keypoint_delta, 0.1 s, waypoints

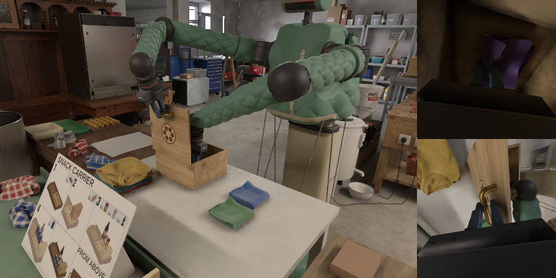R -182 292 1072, 25 92 28, 63 -38 68, 18. L -51 562 1164, -1 100 1, -74 -2 67, 15. Camera 616, 1 35 94, 100 -2 0

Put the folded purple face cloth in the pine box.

R500500501499500500499501500 L500495501469499528528502474
